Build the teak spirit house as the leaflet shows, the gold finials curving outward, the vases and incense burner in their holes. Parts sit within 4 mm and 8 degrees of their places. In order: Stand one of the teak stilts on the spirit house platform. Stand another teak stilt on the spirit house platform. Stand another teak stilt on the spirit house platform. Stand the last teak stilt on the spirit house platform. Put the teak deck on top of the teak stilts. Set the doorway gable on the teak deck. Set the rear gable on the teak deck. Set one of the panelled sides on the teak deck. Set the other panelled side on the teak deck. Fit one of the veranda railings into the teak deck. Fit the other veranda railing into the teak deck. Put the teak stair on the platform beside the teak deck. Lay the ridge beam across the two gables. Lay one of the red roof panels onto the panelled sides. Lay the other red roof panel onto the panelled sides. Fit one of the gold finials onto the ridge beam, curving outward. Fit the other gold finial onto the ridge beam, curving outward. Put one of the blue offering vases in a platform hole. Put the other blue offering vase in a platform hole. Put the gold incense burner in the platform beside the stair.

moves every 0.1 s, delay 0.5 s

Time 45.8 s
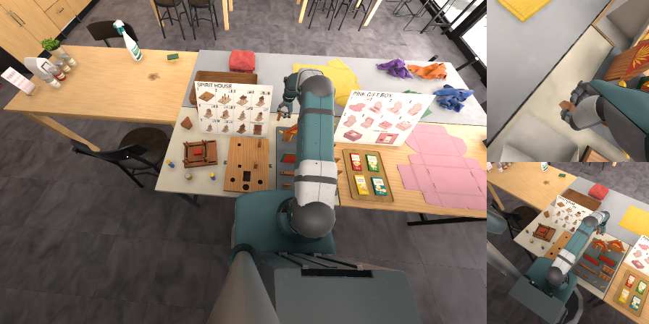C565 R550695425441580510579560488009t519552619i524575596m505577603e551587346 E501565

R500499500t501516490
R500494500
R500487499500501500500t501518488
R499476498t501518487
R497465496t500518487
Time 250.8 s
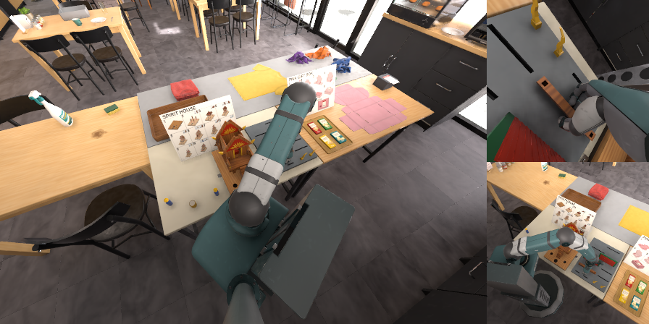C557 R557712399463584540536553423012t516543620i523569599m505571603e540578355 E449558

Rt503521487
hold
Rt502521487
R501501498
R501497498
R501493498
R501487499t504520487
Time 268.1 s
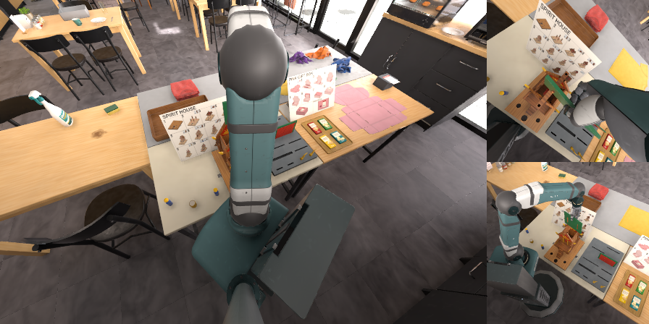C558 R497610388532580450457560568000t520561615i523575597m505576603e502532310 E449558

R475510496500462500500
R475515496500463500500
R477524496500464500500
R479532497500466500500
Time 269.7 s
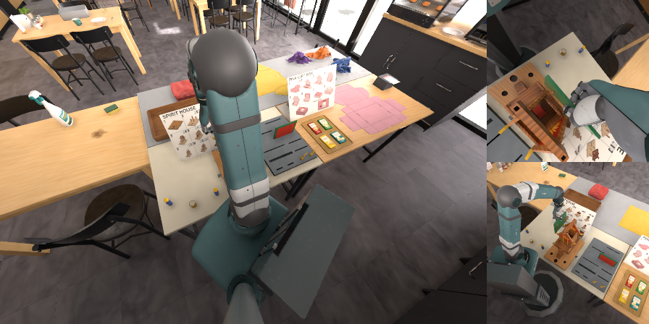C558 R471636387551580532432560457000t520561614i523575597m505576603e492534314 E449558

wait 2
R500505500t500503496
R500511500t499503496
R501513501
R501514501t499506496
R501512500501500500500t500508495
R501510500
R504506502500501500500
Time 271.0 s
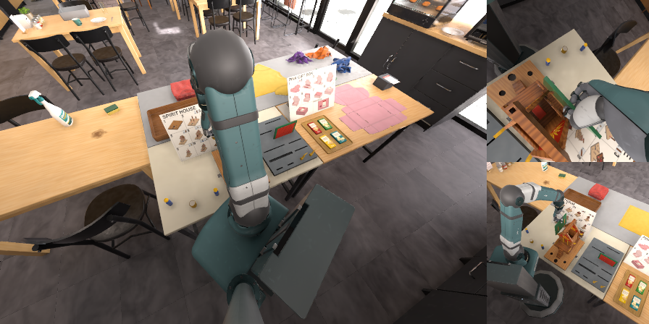C558 R471644387551580533432560458000t519559615i523573597m505575603e491535317 E449558

hold
hold
R500500500
Rt499488506m500499500
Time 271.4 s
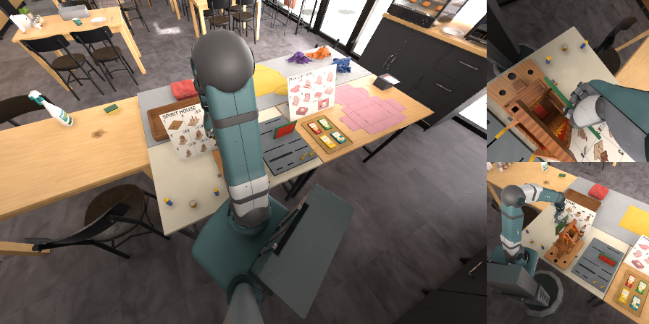C558 R474645389552580531431560460000t519559615i523573597m505575602e491535319 E449558

Rt497478510
Rt495469511
Rt496486505m500501500
Rt499504499i500501499
Rt501513496
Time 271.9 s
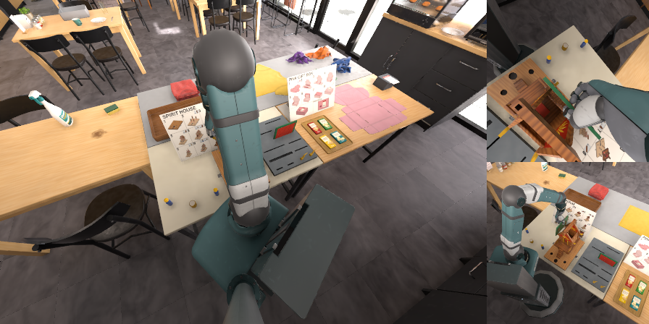C558 R475645389552580531431560460001t520558615i523572597m505575602e491535319 E449558

Rt502513496
hold
hold
Rt500501500
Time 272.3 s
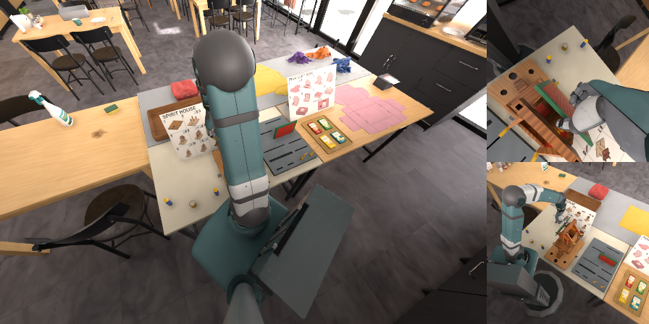C558 R475645389552580531431560460023t515535625i523572598m505575602e491535319 E449558

hold
hold
R504501502
R508502504
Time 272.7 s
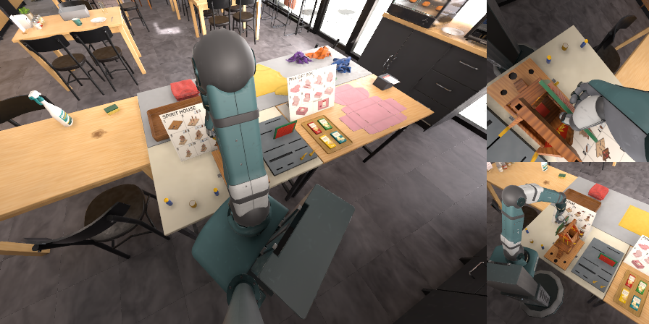C558 R475645389552580531431560460011t517548621i523573597m505575602e491535319 E449558

R510502505
R511500505
R508495503
R505490502
R503488502
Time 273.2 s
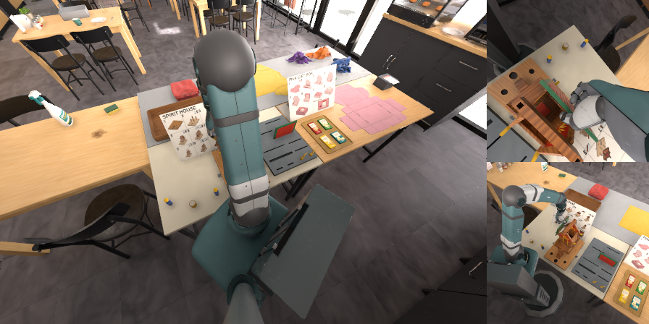C558 R476645390552580531431560460012t517547621i523573597m505575602e492536319 E449558

R503488502
R503488501
R502488501t499499500
R501491500t499498501
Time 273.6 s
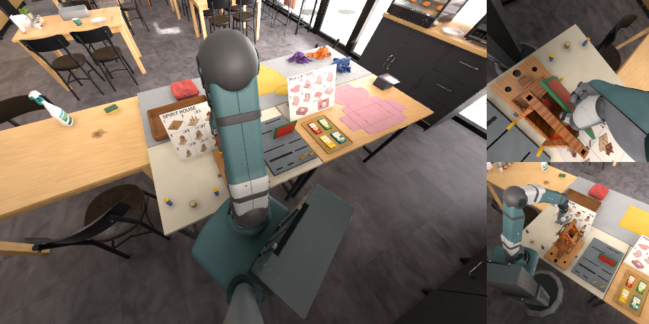C558 R480643391552580531431560460012t517547621i523573597m505575602e493535319 E449558

R500495500
R500498500
R500499500
hold
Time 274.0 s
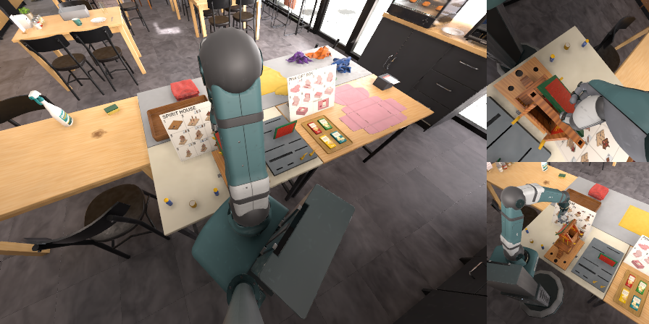C558 R481638392552580531431560460012t517547621i523573597m505575602e494534317 E449558

hold
R500498496501503500500
R499498490502506501500
R498503480504511502500
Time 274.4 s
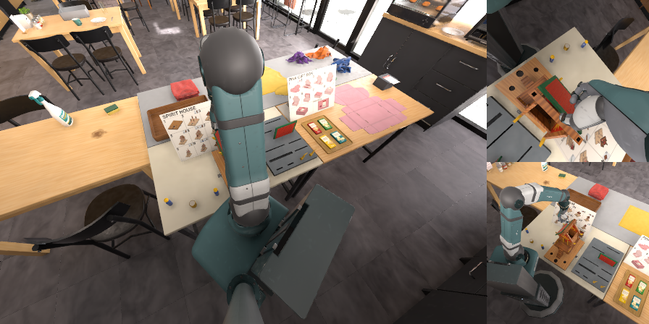C558 R481636392552580531431560460014t516545622i523573597m505575602e494534316 E449558

R498511470506517503500
R498518462507522504500
R498522458508524506500
R497525459507524507500
R497528462506522507500
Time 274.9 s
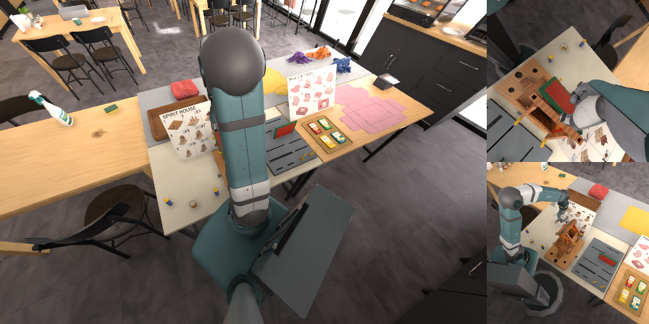C558 R481636389553580529428561467014t516545622i523573597m505575602e495532312 E449558

R498527473504516506500
R498525485503511504500
R498523500501506502500
R498519510500503501500
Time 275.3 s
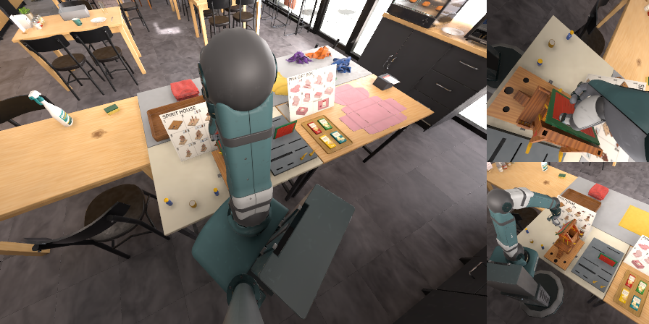C558 R481645372555581520418557499014t516545622i523573597m505575602e499529300 E449558

R497512511
R497504507
R498501504
R498500503
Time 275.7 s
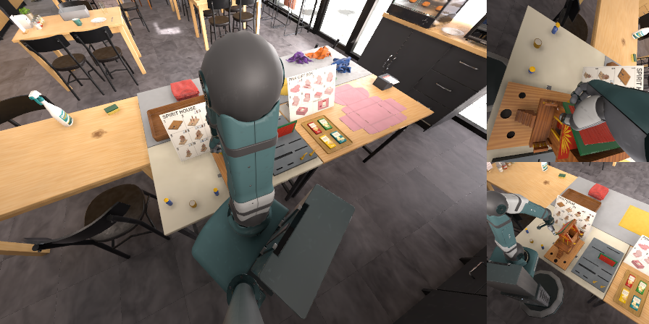C557 R480656362553584512416549521014t516545622i523573597m505575602e497530302 E449558

R499500504
R500500504500500500500
R500501503
R500501502
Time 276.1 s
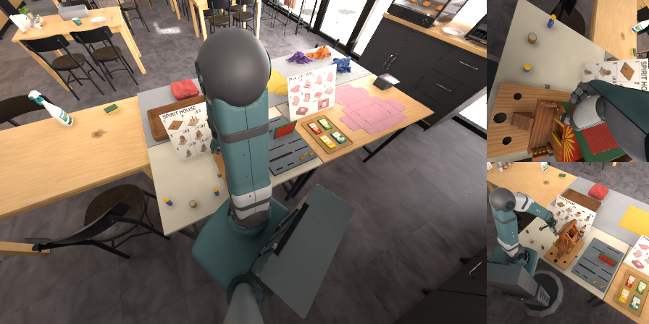C557 R479661366553584511416549523014t516545622i523573597m505575602e495531308 E449558

R501501502
hold
Rt499499500
hold
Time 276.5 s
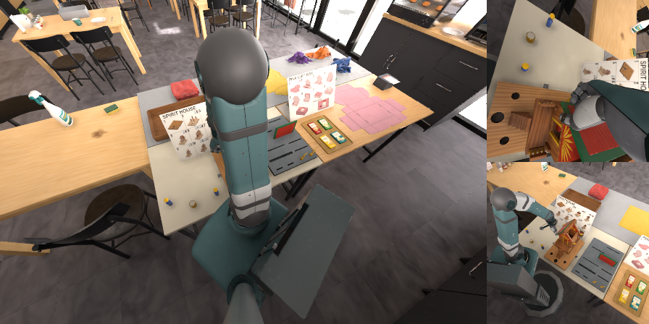C558 R479661367553584511416549523014t516545622i523573597m505575602e495531309 E449558

Rt499500499
Rt500502498
Rt500504497
Rt501505497
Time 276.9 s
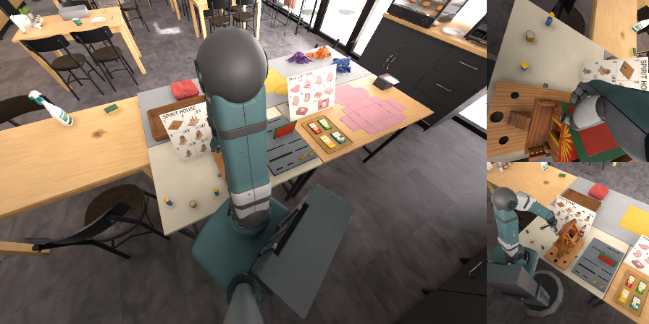C558 R479661368553584511416549523015t516545622i523573597m505575602e495532309 E449558

Rt501506498
hold
R501500497t500503501
R503499494t500498503
R505492489t499494504
R506483487500501500500t499494502
R505473490499505501500
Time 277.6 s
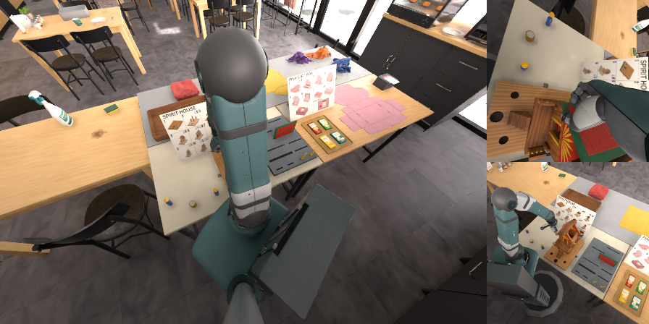C558 R479661368553584511416549523009t517551619i523573597m505575602e495532309 E449558

R504465496498511502500
R507459503498518503500
R512458508497523504500
R516465512497528504500
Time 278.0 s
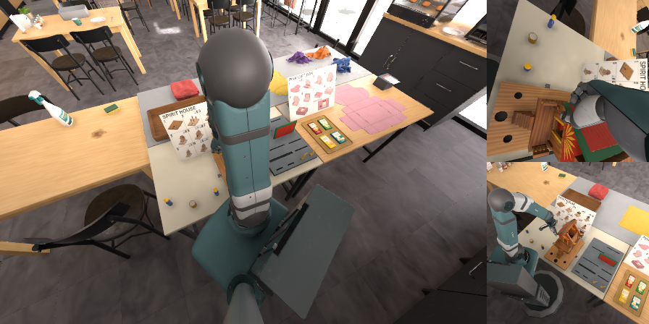C558 R481656363553584511416549524013t516546623i523573597m505575602e498530302 E449558

R520477516497531504500
R524489519496534505500
R526497520497537505500
R527504521497537505500
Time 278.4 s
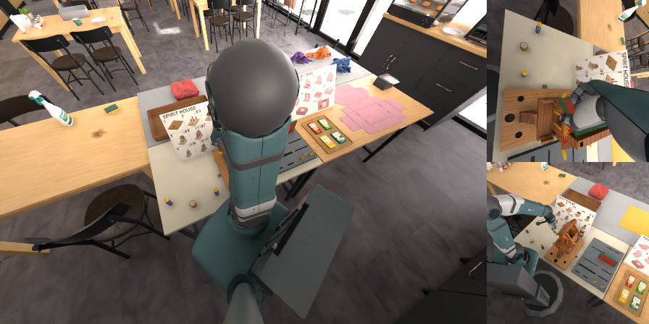C557 R484641364550587496422547542014t516545622i523573597m505575602e503528289 E449558

R527510522498537505500
R527514523498537505500
R527517524498537505500
R527518524499538505500
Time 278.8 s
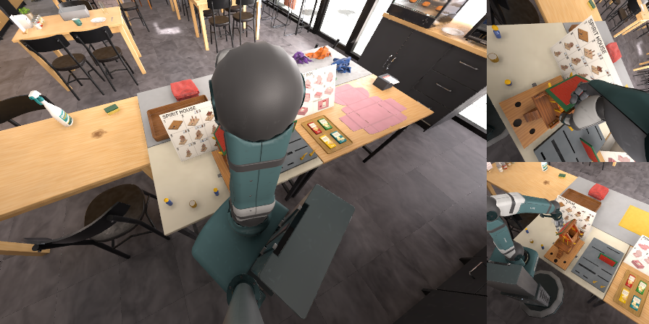C558 R492634370534589469450545574014t516545622i523573597m505575602e503528292 E449558

R528519525499538505500
R528519526499537505500
R529519527499537504500
R529520527499537504500
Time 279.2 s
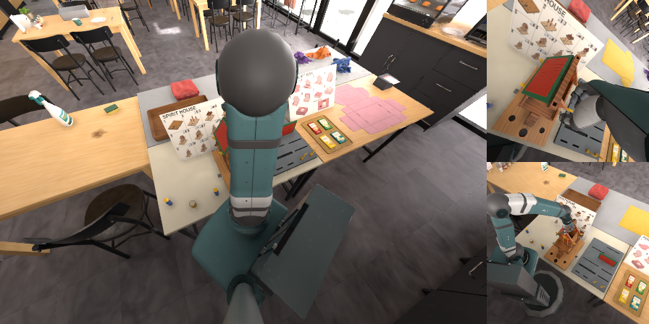C558 R502639379505589454494546588014t516545622i523573597m505575602e504530305 E449558

R530520527499538504500
R531520529499538504500
R531521530500537504500
R532521530500537503500
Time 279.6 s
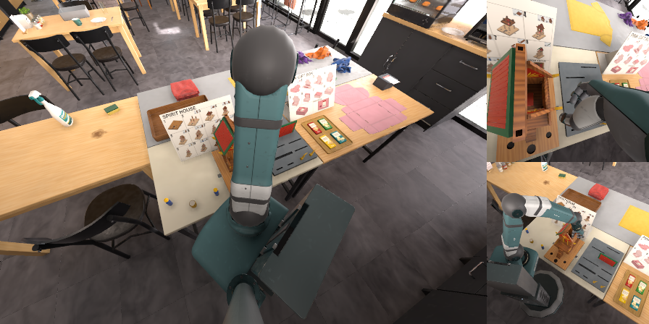C558 R512647391472587458540550577014t516545622i523573597m505575602e508534318 E449558

R532521530499538503500
R533521531499538503500
R534522532499538503500
R535522532499538502500
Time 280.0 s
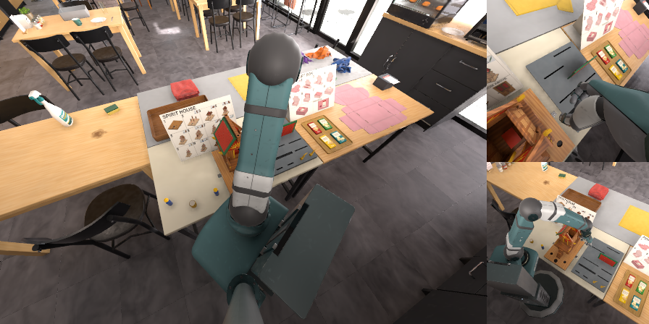C558 R524656404449583479572555543014t516545622i523573597m505575602e515542332 E449558

R536522532499537502500
R536521531499537502500
R535521530499537501500
R533520528499534501500
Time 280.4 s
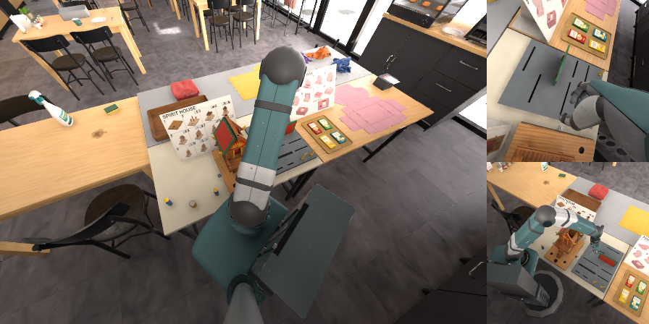C558 R538664419441580510581559496014t516545622i523573597m505575602e522553344 E449558

R529518524499529501500
R522513518500522500500
R515508512500515500500
R508504506500508500500
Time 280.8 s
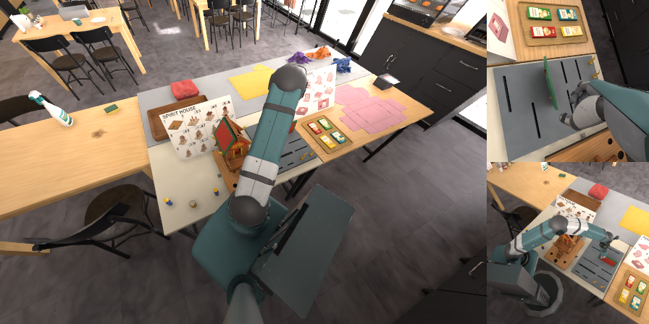C558 R556675436455580541560561448014t516545622i523573597m505575602e530569354 E449558

R503502503500504500500
R501501502
hold
hold
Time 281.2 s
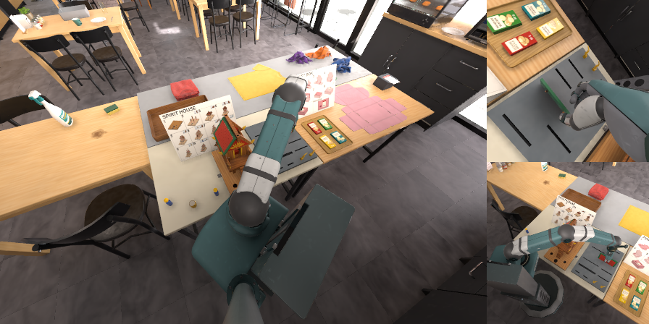C558 R564679443468580551543560432014t516545622i523573597m505575602e534583360 E449558

hold
hold
R500504500
R499509501
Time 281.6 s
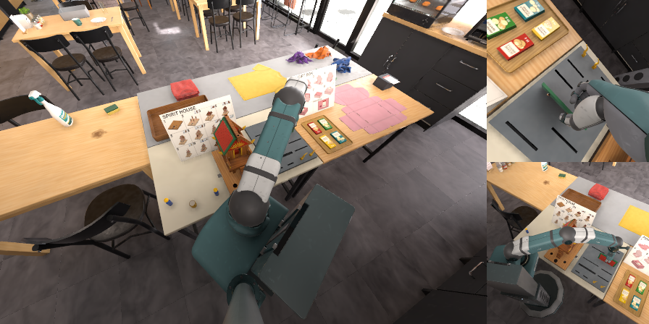C558 R565680444470580552540560431014t516545622i523573597m505575602e535585360 E449558

R499516502501500500500
R499520502
R499521501
R499518500
R499513500500500500500
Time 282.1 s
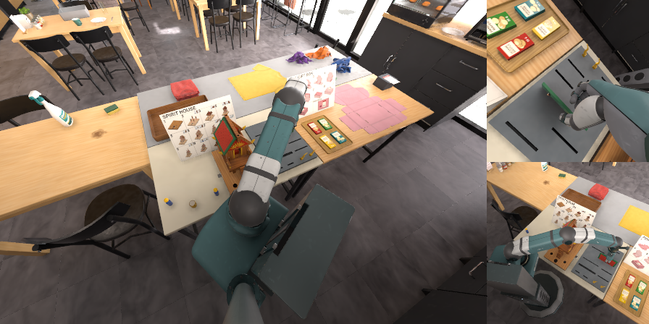C558 R565682444469580552540560431014t516545622i523573597m505575602e535586361 E449558

R499508502
hold
hold
hold
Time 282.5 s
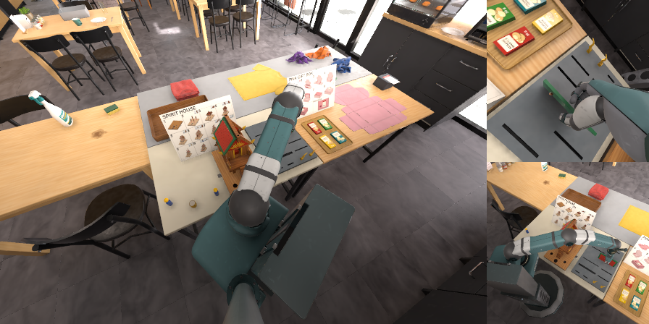C558 R565691445470580552541560431014t516545622i523573597m505575602e535592362 E449558

Rt503513494
Rt504519490
Rt504517490
hold
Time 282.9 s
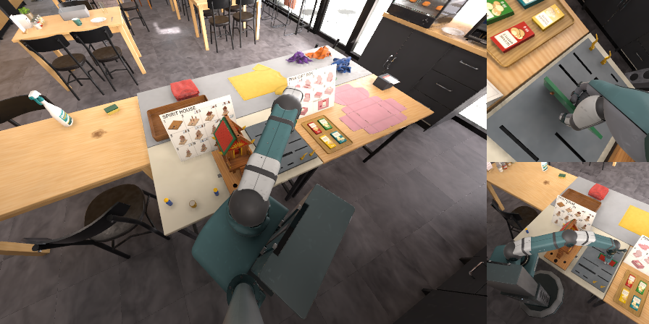C558 R565693445470580552541560431014t516545622i523573597m505575602e535594363 E449558

Rt502508494
Rt503511490m500499500
Rt503514488
R500500500t503516486i500499501
Rt503517486
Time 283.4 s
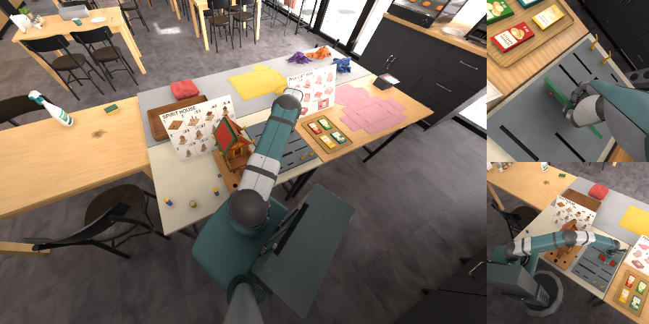C558 R565693445470580552541560431000t520560614i523574596m505576602e535594363 E449558

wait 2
R500496500
R500491500
R500486500
R500484499
R500484499
R500486500
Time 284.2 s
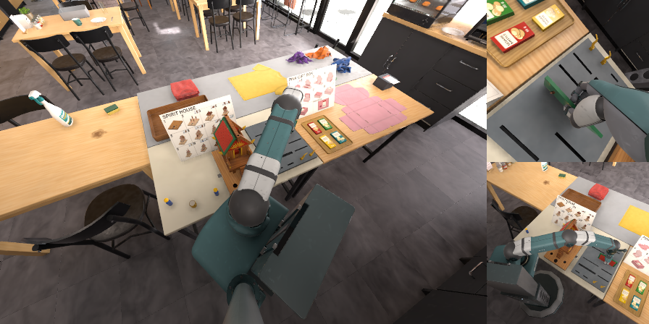C558 R565692445470580552541560431000t520561613i523575596m505577601e535593363 E449558

R500491500
R500495500
hold
R499499500
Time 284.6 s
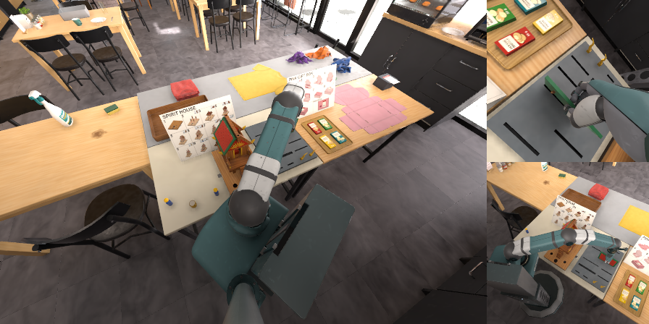C558 R565686445470580552541561431000t520562613i523575596m505577601e535589362 E449558

hold
hold
hold
R497497498500498500500
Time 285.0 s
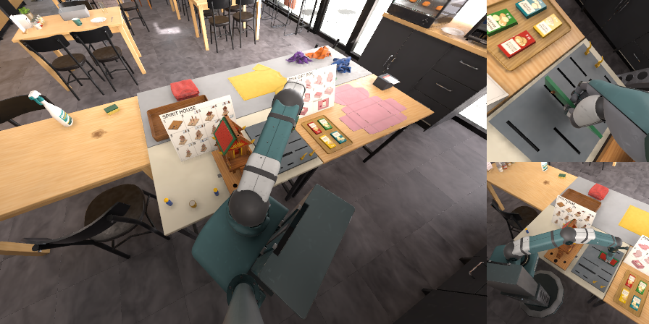C558 R565683445470580552541560431000t520562613i523575596m505577601e535588361 E449558

R492493495500495500500
R485487491500490500500
R478482487500486500500
R471476483499483500500
R467473480499480500500
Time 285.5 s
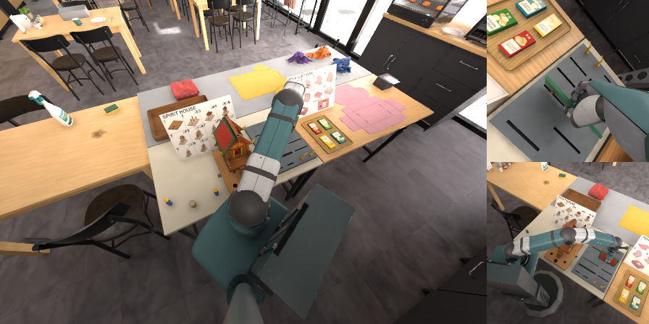C558 R564683445469580552541560432000t520562613i523575596m505577601e534587361 E449558

R465471479499478500500
R465471478499477500500
R465471478499477500500
R465471479499477500500
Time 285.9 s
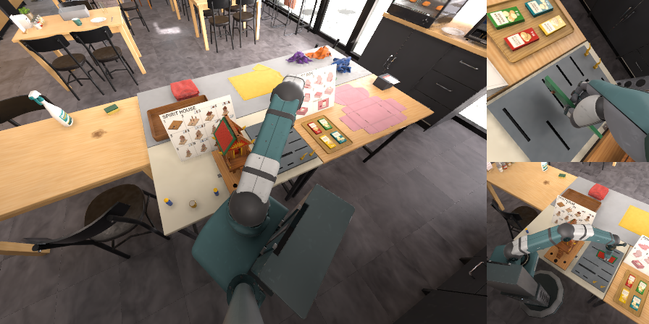C558 R556677441461580547552560439000t520562613i523575596m505577601e530574357 E449558

R465471479499476500500
R465471478499476500500
R465470477499476500500
R465470477499475500500
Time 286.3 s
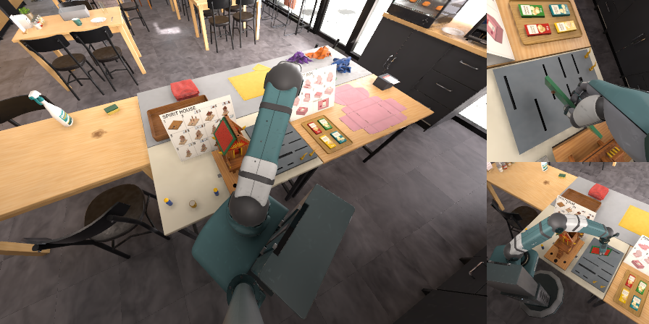C558 R541665431448580531569560459000t520562613i523575596m505577601e522558349 E449558

R466471477499475500500
R466471478499475500500
R466472478499474500500
R467474478499475500500
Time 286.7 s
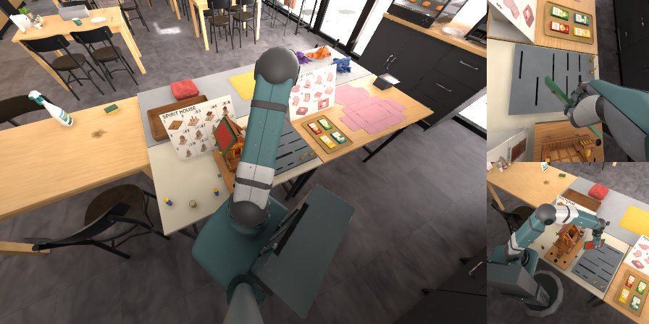C558 R525652420441580511579560486000t520562613i523575596m505577601e515547338 E449558

R472481480499478500500
R478490484499482500500
R486500491500488500500
R492507496500493500500
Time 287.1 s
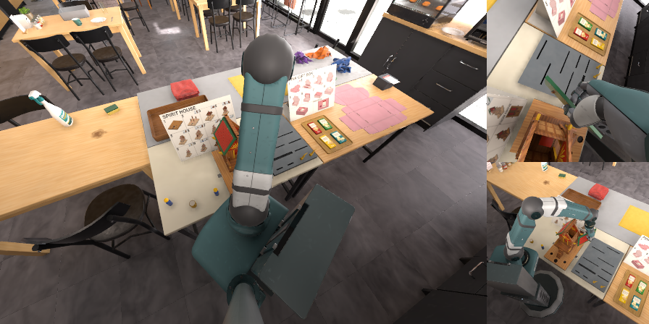C558 R510639409441580488578560516000t520562613i523575596m505577601e508539327 E449558

R497507499
R500504499
hold
R500501500
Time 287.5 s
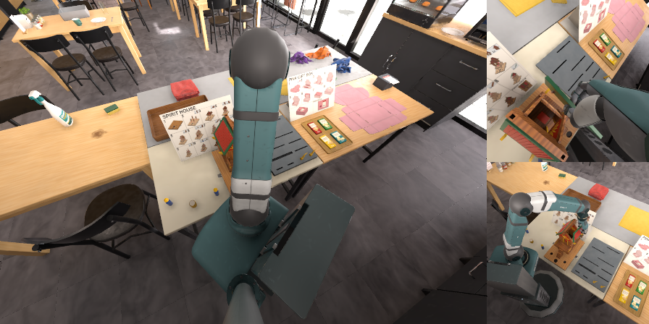C557 R499633400447580470570560538000t520562613i523575596m505577601e505536321 E449558

hold
hold
hold
hold
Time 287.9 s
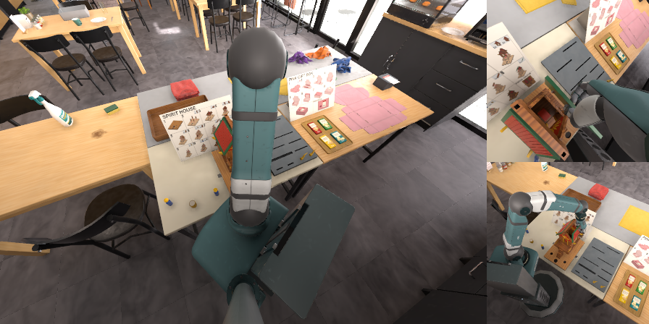C558 R498636399449580468568561541000t520562613i523575596m505577601e505536322 E449558

hold
R500505501t504516486
R500510501
R499514501
R499514500
R499512500
